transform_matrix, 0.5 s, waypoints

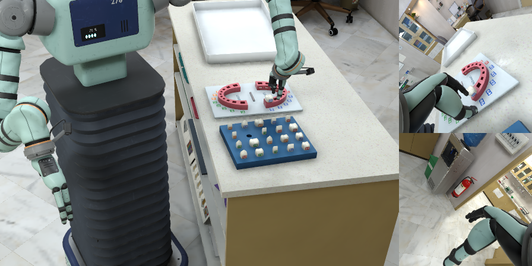R 476 -276 207, 0 0 -100, 100 0 0, 81, tips 13 -10 103, 18 89 104, 3 90 105. L 151 547 87, 0 -1 -100, 98 -21 0, 15, tips 13 -20 104, 13 -60 105, 6 -36 62. Base. Camera 1392 -426 999, -72 39 -57, 48 88 0
right matrix: 0.000 1.000 -0.005 0.476 1.000 0.000 -0.003 -0.276 -0.003 -0.005 -1.000 0.207; gripper: 0.081; thumb: 0.013 -0.010 0.103; index: 0.018 0.089 0.104; middle: 0.003 0.090 0.105
left matrix: 0.205 0.979 -0.001 0.151 0.979 -0.205 -0.005 0.547 -0.005 0.000 -1.000 0.087; gripper: 0.015; thumb: 0.013 -0.020 0.104; index: 0.013 -0.060 0.105; middle: 0.006 -0.036 0.062
base: 0.000 0.000 0.000

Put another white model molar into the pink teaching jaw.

right matrix: 0.000 1.000 -0.006 0.476 1.000 0.000 0.000 -0.277 0.000 -0.006 -1.000 0.206
left matrix: 0.273 0.962 -0.005 0.334 0.962 -0.273 -0.002 0.512 -0.003 -0.004 -1.000 0.082; gripper: 0.018; thumb: 0.013 -0.018 0.105; index: 0.013 -0.060 0.106; middle: 0.006 -0.036 0.063
